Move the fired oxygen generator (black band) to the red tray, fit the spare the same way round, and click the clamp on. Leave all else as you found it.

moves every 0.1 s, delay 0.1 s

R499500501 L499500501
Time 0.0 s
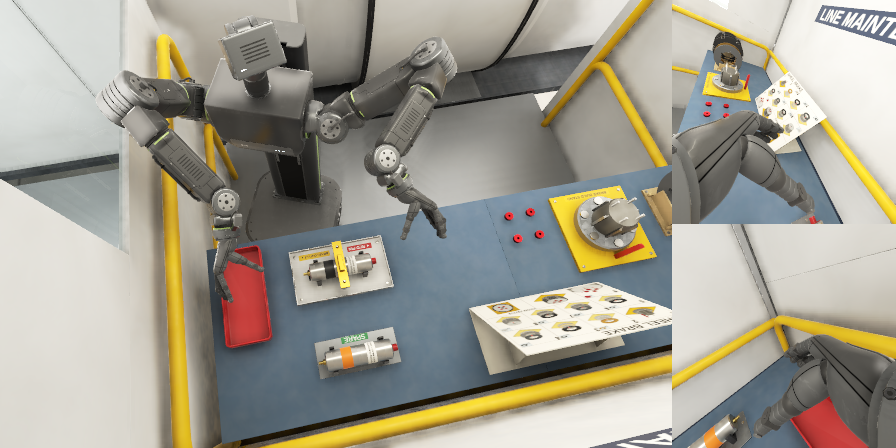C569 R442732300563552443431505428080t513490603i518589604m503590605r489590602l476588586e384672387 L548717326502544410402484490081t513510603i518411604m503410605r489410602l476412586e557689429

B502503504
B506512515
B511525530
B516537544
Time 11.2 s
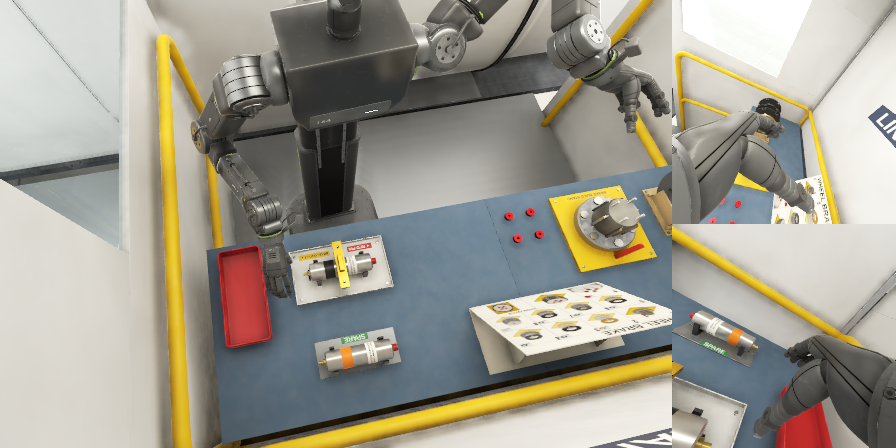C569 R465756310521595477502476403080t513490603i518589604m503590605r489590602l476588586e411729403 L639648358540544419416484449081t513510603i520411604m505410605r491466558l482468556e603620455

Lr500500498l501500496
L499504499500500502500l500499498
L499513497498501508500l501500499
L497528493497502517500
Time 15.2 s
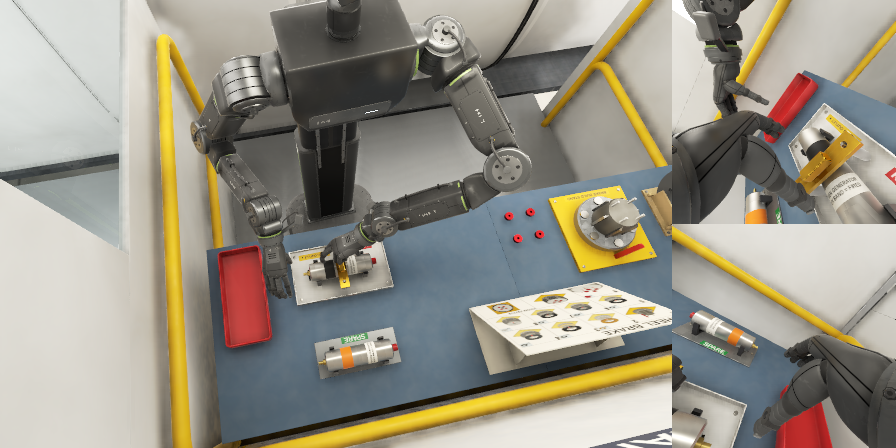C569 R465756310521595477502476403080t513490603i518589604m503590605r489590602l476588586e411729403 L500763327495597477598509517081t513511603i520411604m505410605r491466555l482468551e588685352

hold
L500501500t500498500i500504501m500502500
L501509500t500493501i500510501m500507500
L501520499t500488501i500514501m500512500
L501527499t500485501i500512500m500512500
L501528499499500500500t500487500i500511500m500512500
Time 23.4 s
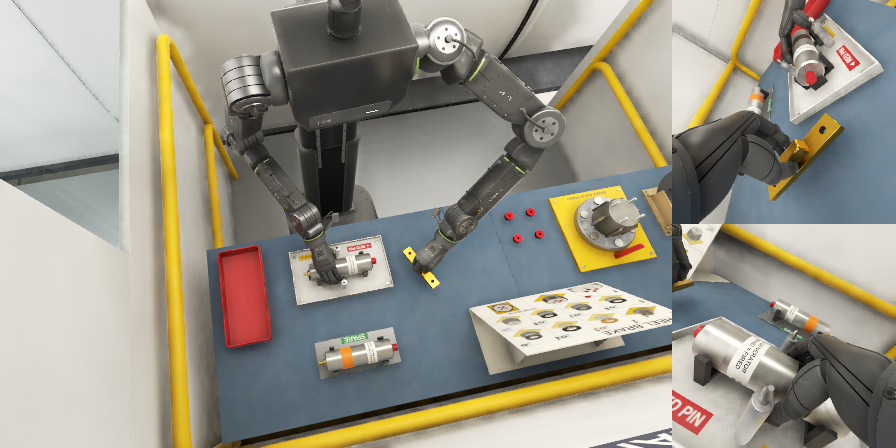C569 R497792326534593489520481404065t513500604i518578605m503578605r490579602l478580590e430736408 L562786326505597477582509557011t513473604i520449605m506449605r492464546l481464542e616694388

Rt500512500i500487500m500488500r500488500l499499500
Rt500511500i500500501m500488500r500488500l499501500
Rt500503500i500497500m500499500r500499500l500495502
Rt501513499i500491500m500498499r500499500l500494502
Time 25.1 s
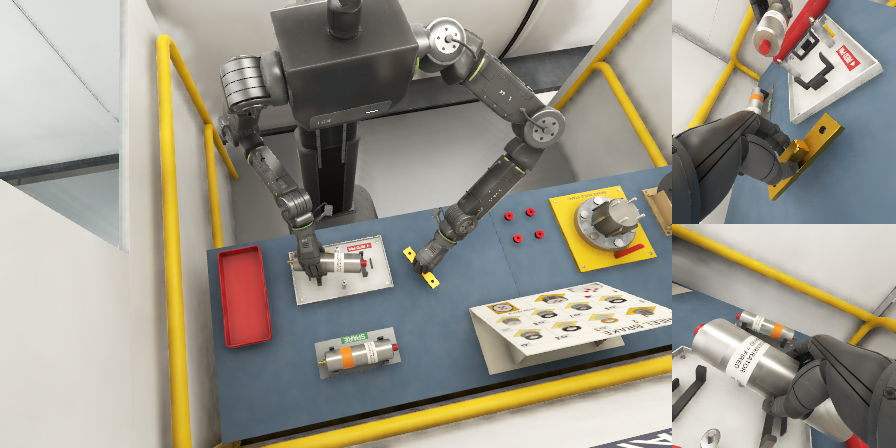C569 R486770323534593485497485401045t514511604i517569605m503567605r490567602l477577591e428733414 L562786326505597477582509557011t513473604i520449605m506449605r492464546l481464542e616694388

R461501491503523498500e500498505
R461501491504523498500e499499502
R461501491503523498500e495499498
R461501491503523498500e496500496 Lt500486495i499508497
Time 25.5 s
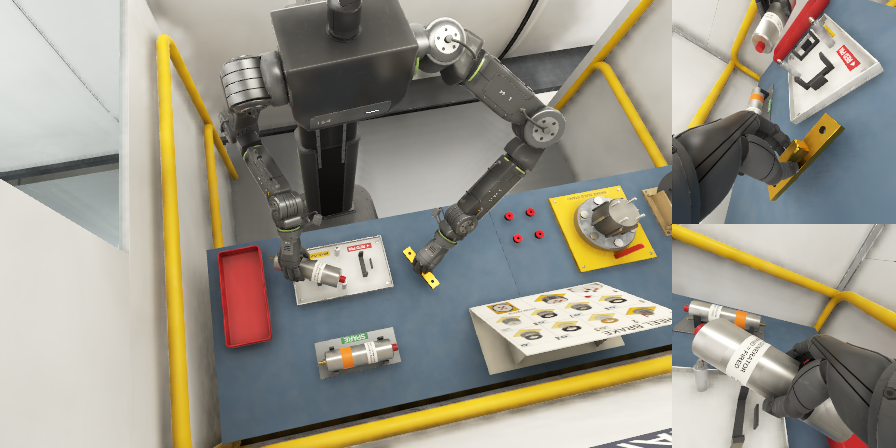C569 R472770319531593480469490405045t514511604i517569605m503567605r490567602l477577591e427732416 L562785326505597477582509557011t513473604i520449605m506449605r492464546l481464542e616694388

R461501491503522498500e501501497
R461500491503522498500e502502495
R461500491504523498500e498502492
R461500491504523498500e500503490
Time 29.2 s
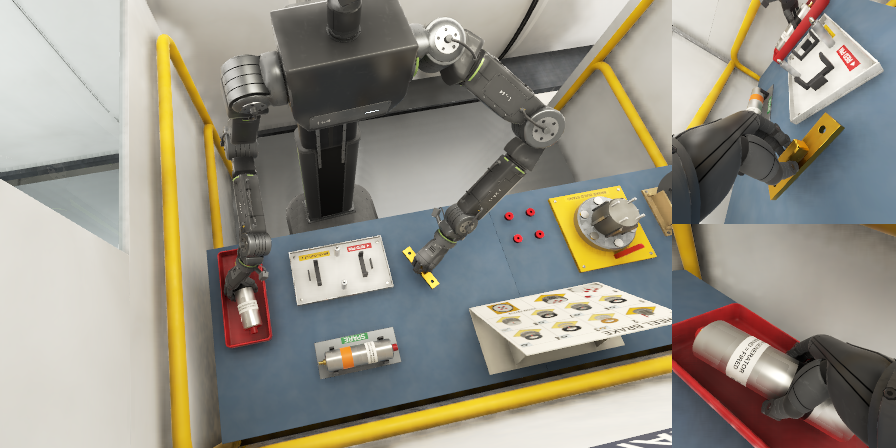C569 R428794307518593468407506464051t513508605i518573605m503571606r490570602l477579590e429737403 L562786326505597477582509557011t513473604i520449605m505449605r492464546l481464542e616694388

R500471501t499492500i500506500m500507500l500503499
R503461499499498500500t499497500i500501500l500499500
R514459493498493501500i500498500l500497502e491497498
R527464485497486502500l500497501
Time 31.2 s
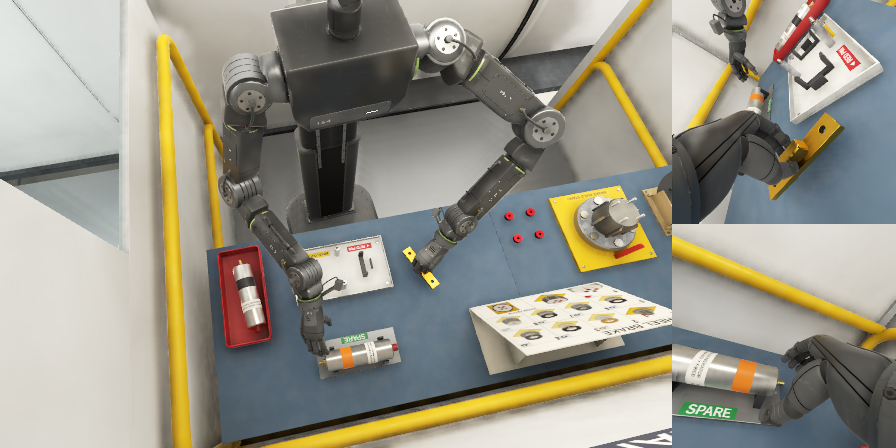C569 R493773272533590473489476404066t512500605i518578605m503579606r490579602l478577591e433735366 L562786326505597477582509557011t513473604i520449605m505449605r492464546l481464542e616694388

R544502476495478503500e516483458
R539506478496480503500
R526511485497487502500
R513515493498493501500 Lt501486495
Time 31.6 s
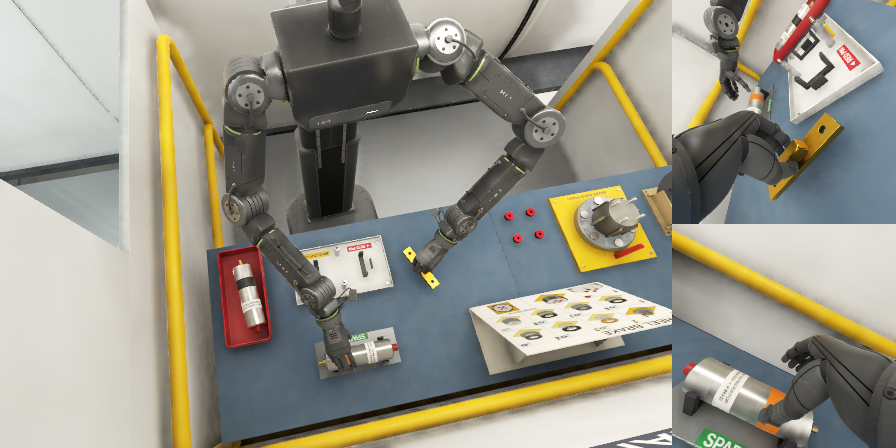C569 R508774263536591477515470406066t512500605i518578605m503579606r490579602l478577591e438729351 L562786326505597477582509557011t513473604i520449605m505449605r492464546l481464542e616694388

R504513499
R500507501
hold
hold
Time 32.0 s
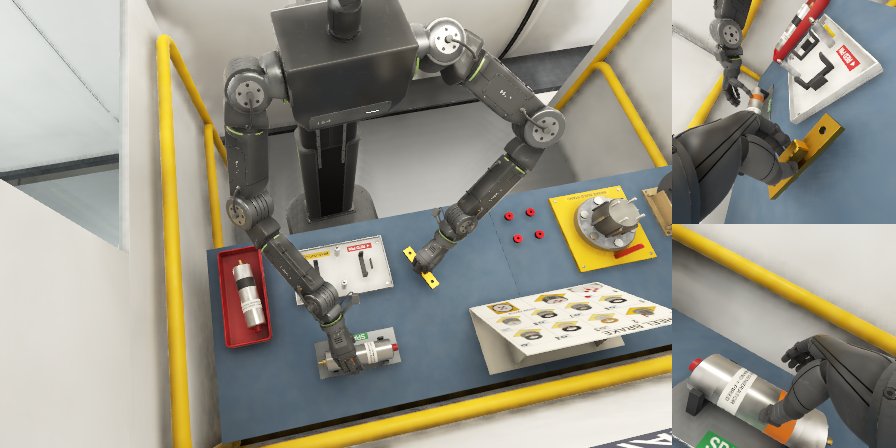C569 R510778262536590477519469407066t512500605i518578605m503579606r490579602l478577591e442728349 L562785326505597477582509557011t512473604i520449605m505449605r492464546l481464542e616694388

R499509500
R499518500
R499524501500500499500
R499525501
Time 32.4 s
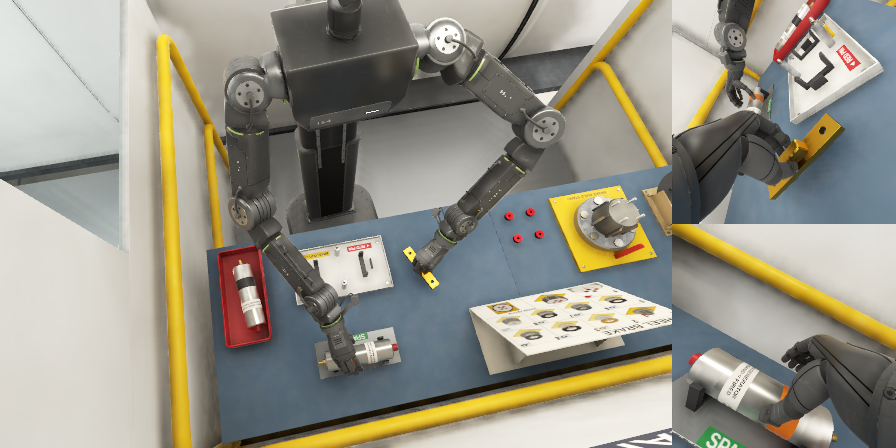C569 R510782262536590478519469407066t512500605i518578605m503579606r490579602l478577591e443728349 L562786326505597477582509557011t512473604i520449605m505449605r492464546l481464542e616694388

R499523501
R499519500
R499516501
R499513501
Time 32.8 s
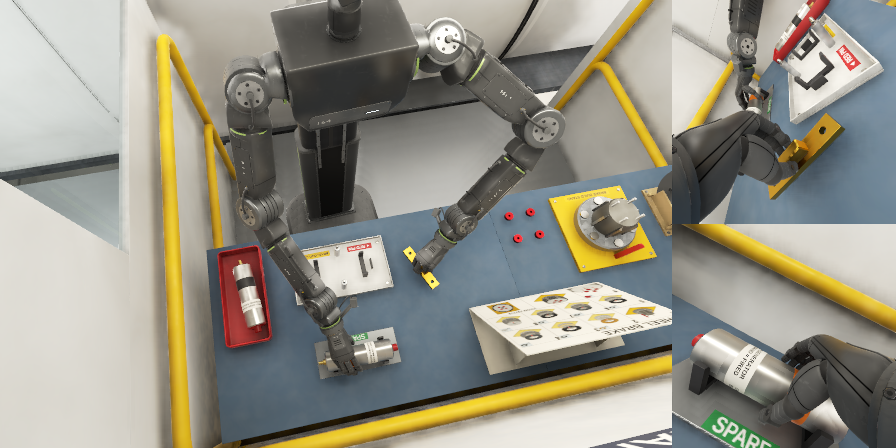C569 R510790262537590478518469407066t512500605i518578605m503579606r490579602l478577591e449729349 L562786326505597477582509557011t512473604i520449605m505449605r492464546l481464542e616694388

R500509501
hold
hold
Rl498501500
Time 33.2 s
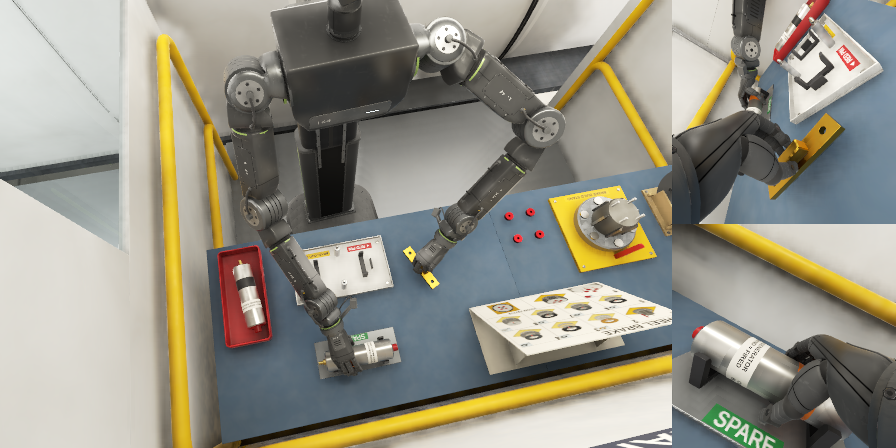C569 R510792262537590477519469407066t512500605i518578605m503579606r490579602l478579590e451728348 L562786326505597477582509557011t512473604i520449605m505449605r492464546l481464542e616694388

R499502502
Rl498501500
Rl498500500
Rt500502500i500498500m500498500r500498500l499500500
Rt500508500i500492500m500492500r500492500
Rt500511500i500488500m500488500r500489500
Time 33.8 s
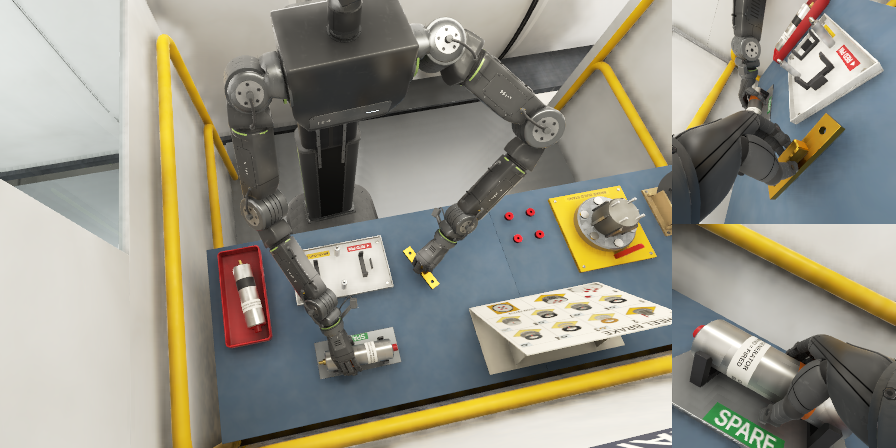C569 R510792262537590477519469407060t512503605i518575605m503576606r490576602l477581590e451728348 L562786326505597477582509557011t512473604i520449605m505449605r492464546l481464542e616694388

Rt500511500i500489500m500488500r500489500
Rt500511500i500499500m500488500r500488500
Rt500503500i500498500m500499499r500499500l500499501
Rt501514498i500492499m501498498r500498499l500498501
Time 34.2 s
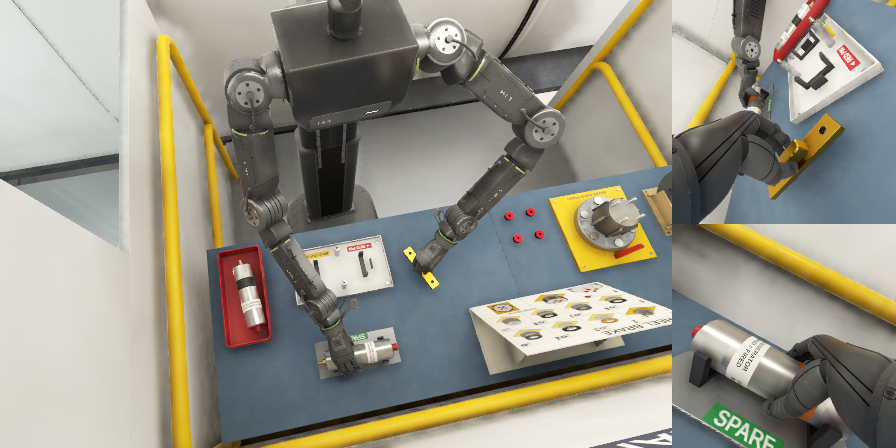C569 R510792262537590477519469407047t512509605i518570606m503567606r489566603l477580590e451728348 L562786326505597477582509557011t512473604i520449605m505449605r492464546l481464542e616694388

Rt502524495i499486498m501495497r500497499
R499499502t502526495i499485498m500492498
R500493502t502526494i499483498m500490498
R499485502
R499471501t502526494
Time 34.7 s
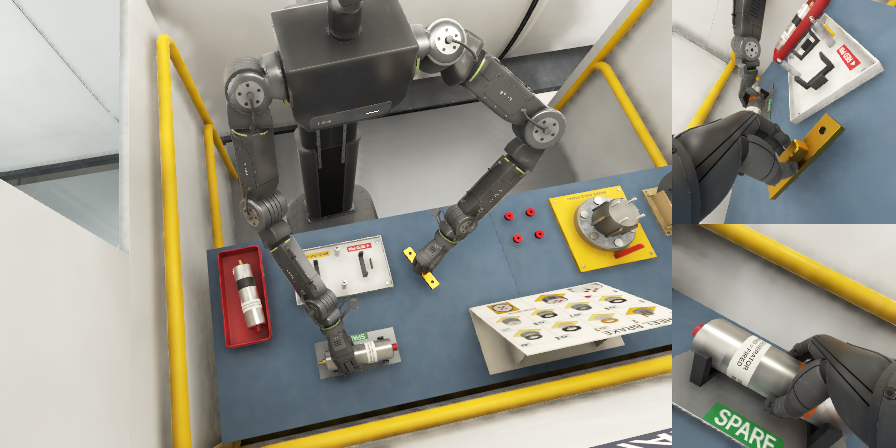C569 R510792262537590478519469407044t512511604i517569605m503568605r489567602l477580590e450728349 L562786326505597477582509557011t512473604i520449605m505449605r492464546l481464542e616694388

R499459504l500498501
R498452513
R495450525501500500500e464502512
R492462540502500500500e463505521
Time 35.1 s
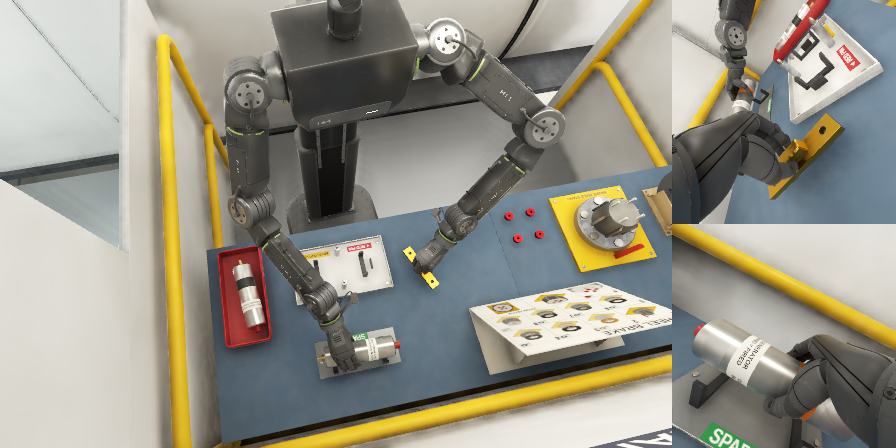C569 R510778264536590478518469407044t513511604i517568605m503567605r489566602l477579590e442729350 L562786326505597477582509557011t512473604i520449605m505449605r492464546l481464542e616694388

R490476553503500500500e465507530
R489489561503500500500e469509538
R489494564503500500500e471508541
R488497564503500500500e473506542
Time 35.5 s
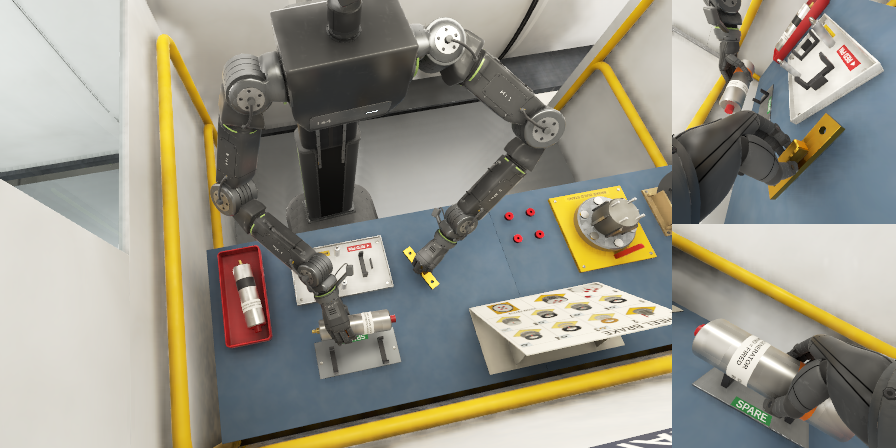C569 R506770282536591480518472406044t513511604i517568605m503567605r489566602l477579590e430731360 L562786326505597477582509557011t512473604i520449605m505449605r492464546l481464542e616694388

R488498564503499500500e475503543
R488498564503499500500e476500543
R489498564503499500500t500527494i501484498r501497499e478498544
R489500562503500500500e480496544
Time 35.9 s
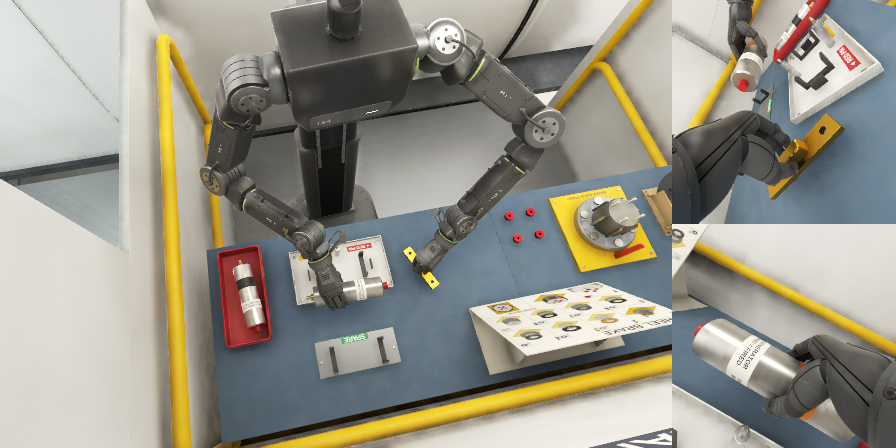C569 R502769305535592483519476405044t513511604i517569605m503567605r489566602l477579590e421733376 L562786326505597477582509557011t512473604i520449605m505449605r492464546l481464542e616694388

R489504558503500500500e483494542
R491515545503500500500e490495535
R494526530e497498525
R497529515e503501515
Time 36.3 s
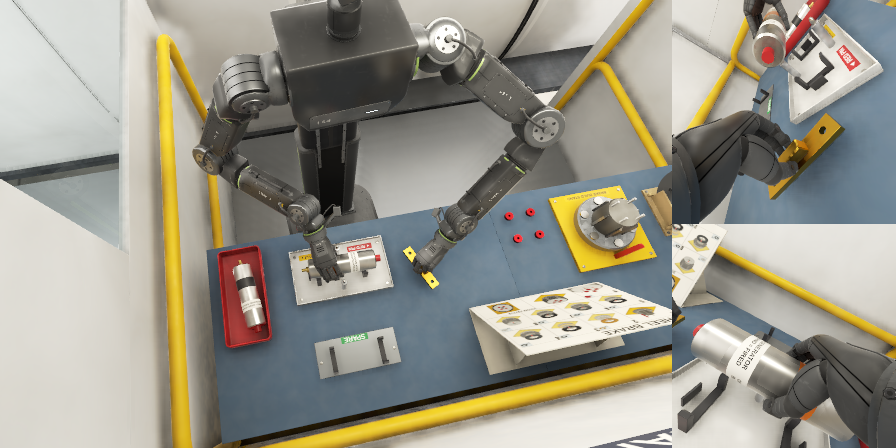C569 R498772323535593486519479404044t513511604i518568606m503567605r490566602l477579590e414732391 L562785326505597477582509557011t512473604i520449605m505449605r492464546l481464542e616694388

R499525507e505502508
R499515502e504502503
Re502501501
R499501501
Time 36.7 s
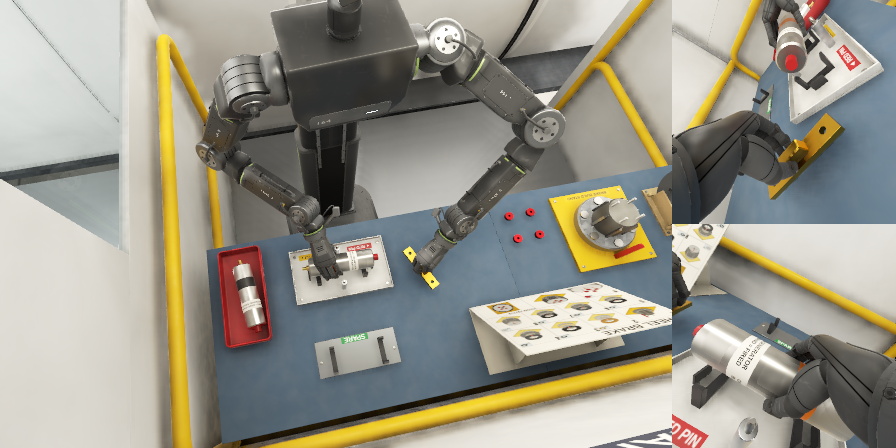C569 R498781325535593487519479404044t513511604i518568606m503567605r490566602l477579590e416732395 L562786326505597477582509557011t512473604i520449605m505449605r492464546l481464542e616694388

hold
hold
R499507501500499500500
R499514500500498500500
R499520500500498499500
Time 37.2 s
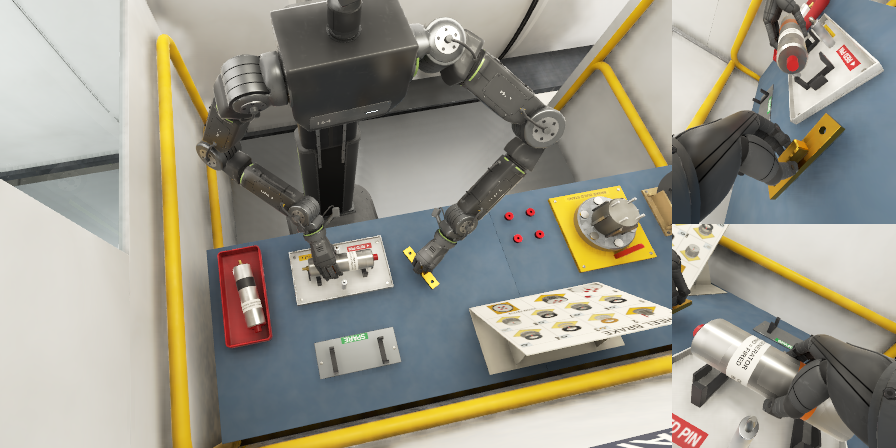C569 R498782326535593487519480404044t513511604i518568606m503567605r490566602l477579590e416733395 L562786326505597477582509557011t512473604i520449605m505449605r492464546l481464542e616694388

R499520501
R499517501
R499514502
R499511501
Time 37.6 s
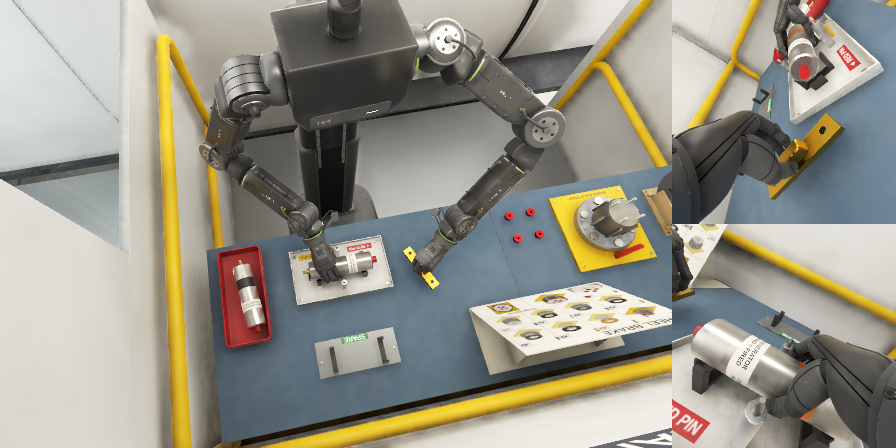C569 R498789325536593488521479404044t513511604i518568606m503567605r490566602l477579590e418733396 L562786326505597477582509557011t512473604i520449605m505449605r492464546l481464542e616694388

R499509501t499527494m501492499l500499500
R500506501
hold
R499501502
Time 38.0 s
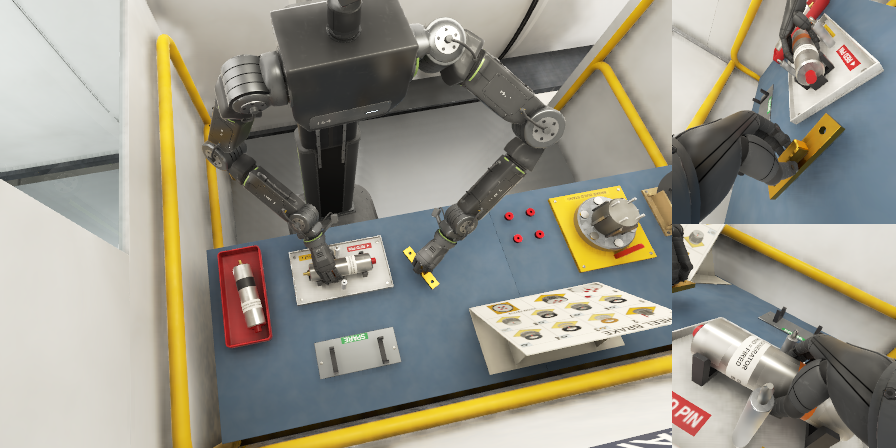C569 R498792325536593488521479404044t513510604i518568606m503566606r490566602l478579590e419734396 L562786326505597477582509557011t512473604i520449605m505449605r492464546l481464542e616694388

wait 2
R499502501t499514498i500492499m500496499r500499500
Rt499500500i500499500m500499500r499500500
R499501501t500499500i500501500m500501500r500501500l500501500
R499500502t500499500i500502500m500502500r500502500l500502499
R499499502t500499500i500502500m500503500r500503500l500503499
R500498502t500498500i500503500m500503500r500503500l499503499 L499498501
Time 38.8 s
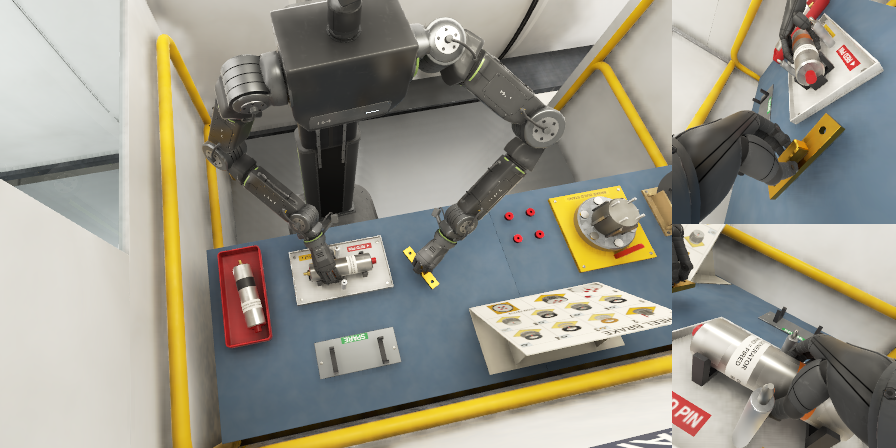C569 R498792325536593488521479404049t513508604i518571606m503569606r490568602l478580590e419734396 L562786326505597477582509557011t512473604i520449605m505449605r492464546l481464542e616695388

R500492501t500492500i500508500m500509500r500509500l499505498 L495489501
R500485501i500508500m500509500r500510500l499505497e492496495 L490478501
R499474501i499505500 L481466501500501500500
R498465499t500499500i499501500l499501499 L472459501500502500500
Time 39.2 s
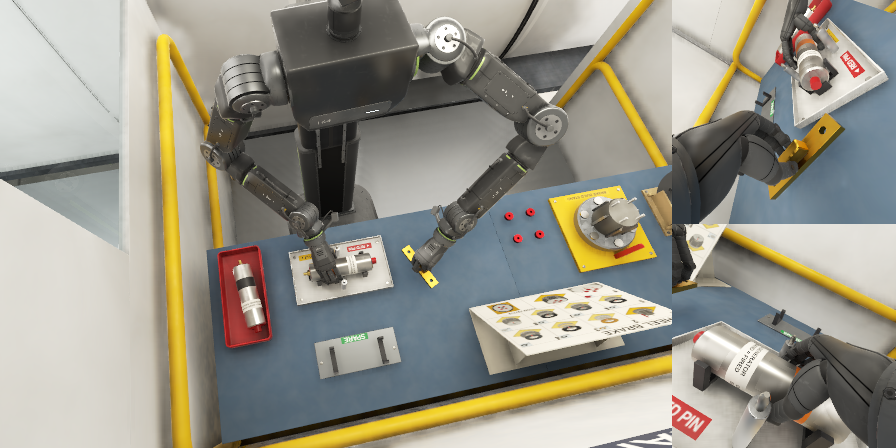C569 R498787326536593488521480404065t513500605i518579606m503578606r490578602l477584588e417733395 L559779326505597477582509557011t512473604i520449605m505449605r492464546l481464542e618691387

R495457493500503501500l499500500 L461461502500505500500
R489454484500506502500l499499500 L451469502500508500500e491488474
R481462472499511502500l500499500 L444481502500511499500
R474474460499514503500l500499501 L440490502499513499500
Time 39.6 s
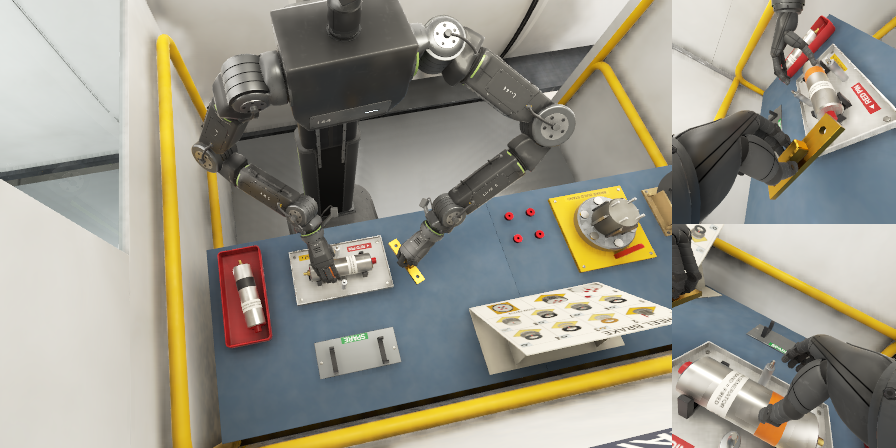C569 R495774322534593486516480403065t513501605i517579606m503579606r490579602l477581589e414731392 L546768326504597477585509551011t512473604i520449605m505449605r492464546l481464542e617687383

R470484454499517504500l499500500 L439496502499514499500
R468487451499518504500l499500500e508503480 L438498502499514499500
R468489452499519504500e510504479 L438499502500514499500
R468489452498519505500e512504477 L439499503499513500500
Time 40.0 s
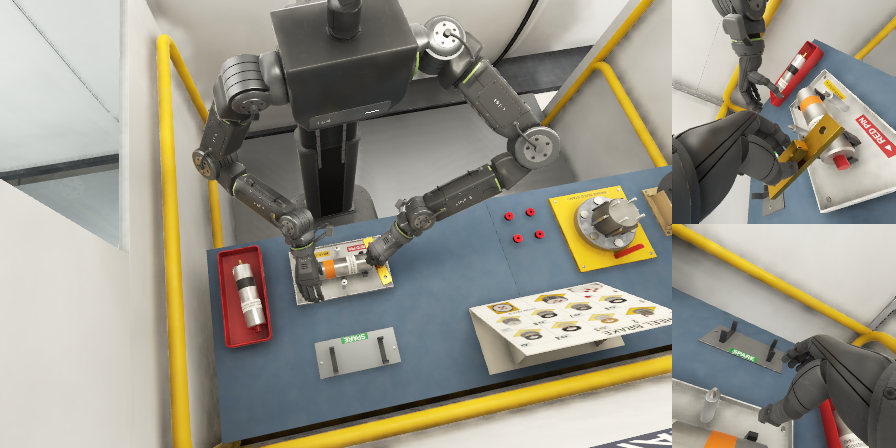C569 R483767303525594478494479402065t513501605i517579606m503579606r490579602l477579590e415732384 L521766326501597475594508534011t512473604i520449605m505449605r492464546l481464542e604689366

R469490454498518505500 L442500503499513500500
R472490458499516504500 L448502503499511500500t503486495i498509497m500505498
R478493467499513503500 L464507502499508500500
R485495477499509502500 L481511502
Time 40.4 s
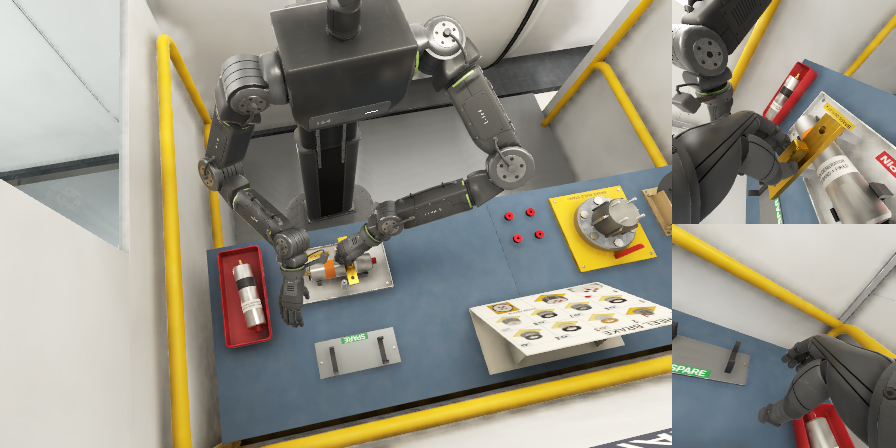C569 R474764288516595474478478405065t513501605i517579606m503579606r490579602l477579590e419733378 L504767326498597475597507522011t513473604i520449605m505449605r492464546l481464542e593691357

R492497488499505502500 L493510502500502500500
L498506502
hold
hold
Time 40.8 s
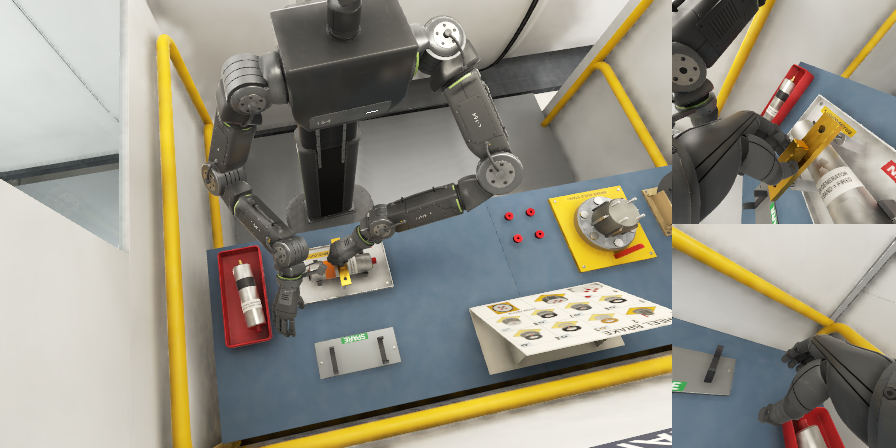C569 R471763283513595472472476407065t513501605i517579606m503579606r490579602l477579590e421733375 L500770326498597475598507519011t513473604i520449605m505449605r492464546l481464542e588693355

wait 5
R500500502
hold
hold
Lt501486495
hold
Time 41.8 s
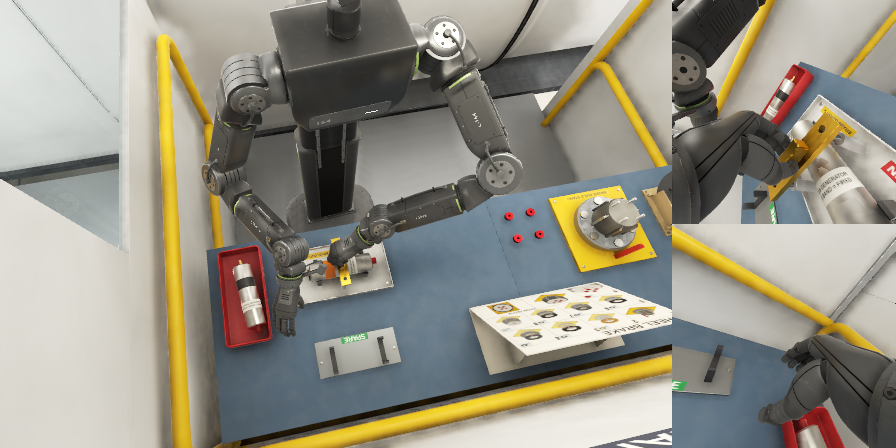C569 R471763284513595472472476407065t513501605i517579606m503579606r490579602l477579590e421733375 L500770326498597475598507519011t513473604i520449605m505449605r492464546l481464542e588693355

hold
L501503501499501501500
L501507501499503502500
L501509501
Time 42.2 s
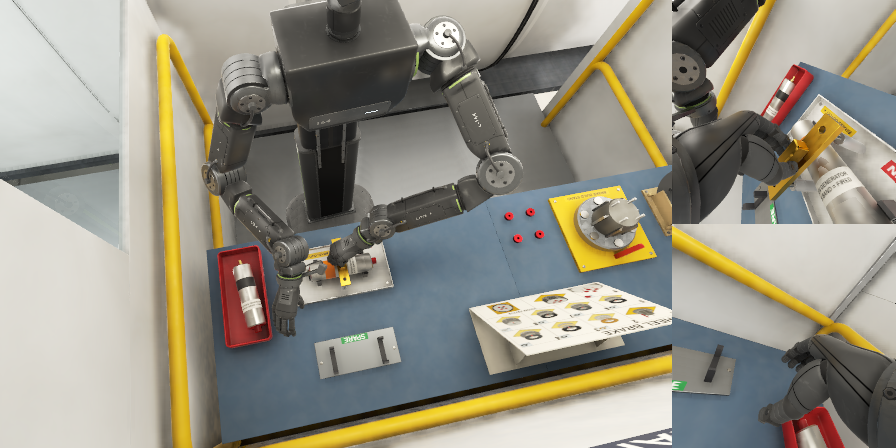C569 R471763284513595472472476407065t513501605i517579606m503579606r490579602l477579590e421733375 L500771326496597474598508518011t513473604i520449605m505449605r492464546l481464542e588694356

L501509500
L500509501
L500508501
L500507501
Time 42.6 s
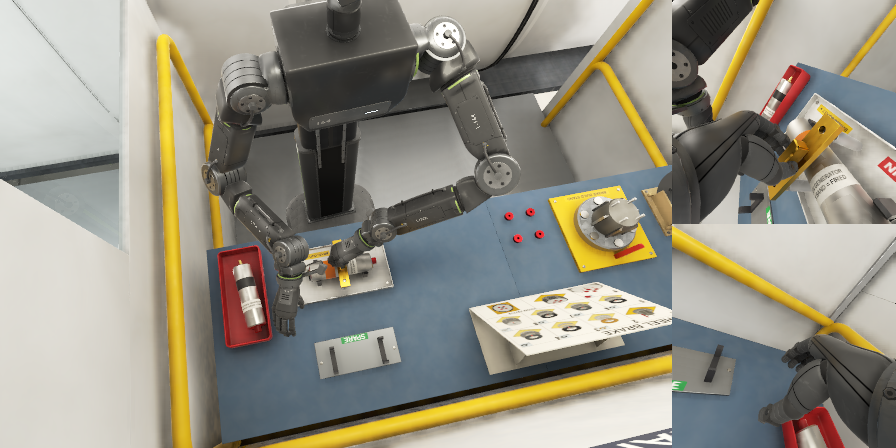C569 R471763284513595472472476407065t513501605i517579606m503579606r490579602l477579590e421733375 L501774326495596474598509517011t513473604i520449605m505449605r492464546l481464542e587695356

L500506501
hold
L500503501
hold
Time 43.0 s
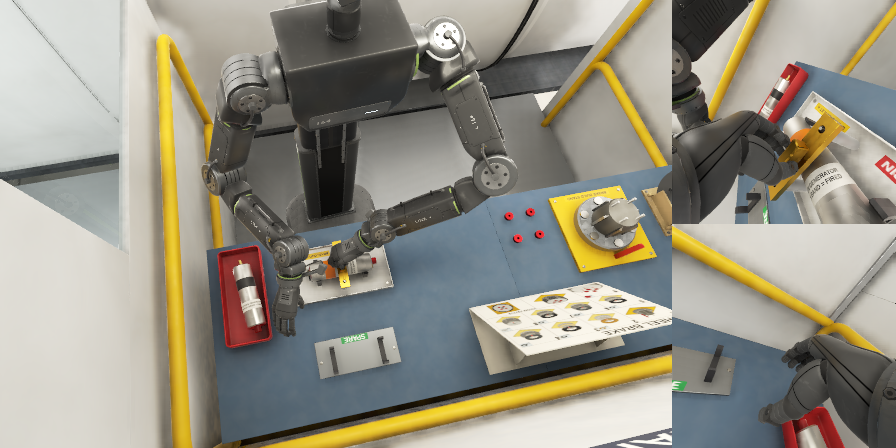C569 R471763284513595472472476407065t513501605i517579606m503579606r490579602l477579590e421733375 L501776326495597474598509517011t513473604i520449605m505449605r492464546l481464542e587697356

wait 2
L500500501t502482493i498511496m500507497r500500501l501501501
L500501501t504469484i497518492m499514493
L500503501t506460474i496524488m499519489
L500505501i497524487
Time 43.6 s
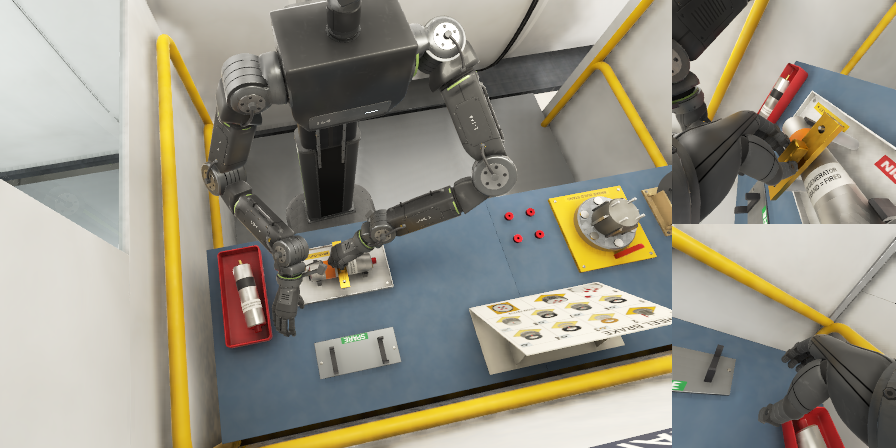C569 R471763284513595472472476407065t513501605i517579606m503579606r490579602l477579590e421733375 L501777326495596474598509517010t513472604i519449605m505449605r492464547l482465543e586697357

L500507501t507460474i497525487m499520489
L500509501m500521488
R500500500 L500511501m499520489
L500512501
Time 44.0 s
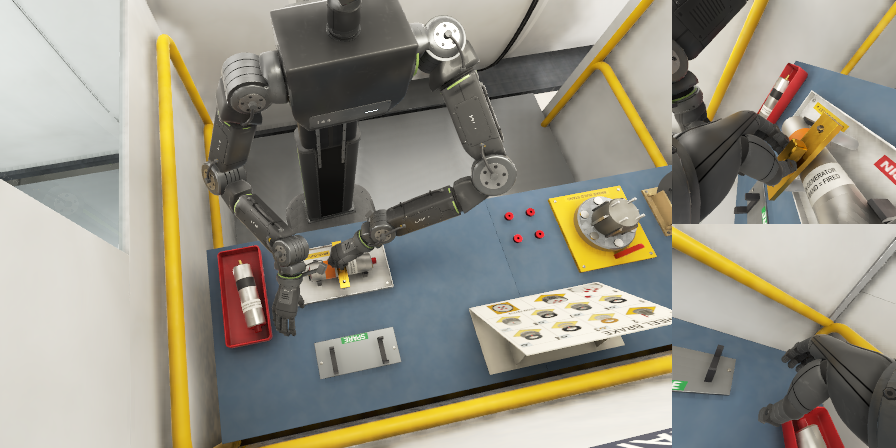C569 R471763284513595472472476407065t513501605i517579606m503579606r490579602l477579590e421733375 L500777326495596474598510517009t512471603i519449605m506449605r492464547l482465543e586698357

R500500500 Li497523489m498521488l500499500
L500510501
L500506501
L500502500
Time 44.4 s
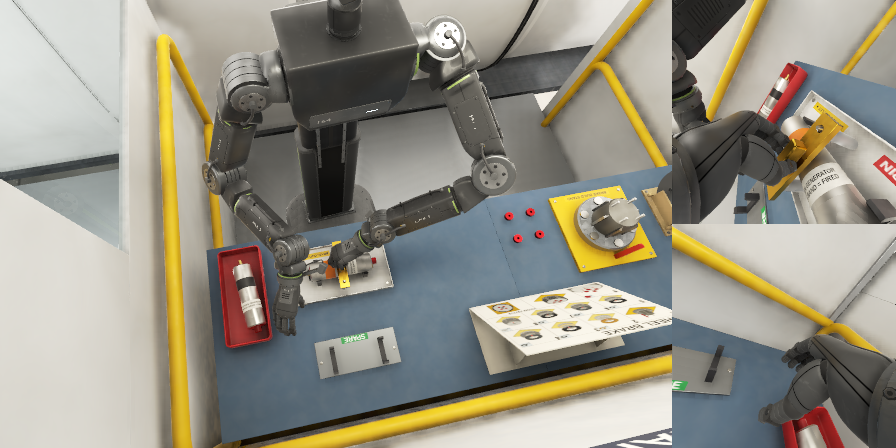C569 R471763284513595472472476407065t513501605i517579606m503579606r490579602l477579590e421733375 L501778326495596473598510517009t512471603i519449605m505449605r492464547l482465543e586698357

L500498500
L500495501
L500495501
hold
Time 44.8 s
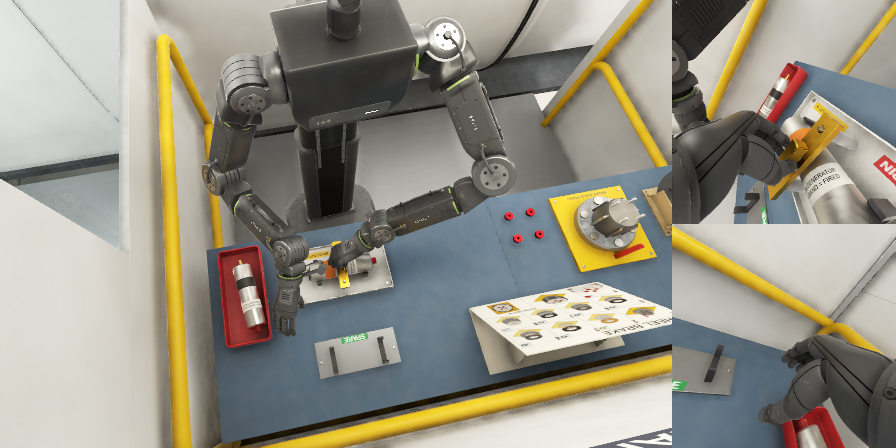C569 R471763284513595472472476407065t513501605i517579606m503579606r490579602l477579590e421733375 L501777326496597474598509517009t512471604i520449605m505449605r492464547l482464543e586697357

hold
L500497501t504468483i497518492m500516491
L500498501t501488496i499506498m500506498
Lt500501500i500499500m498500500
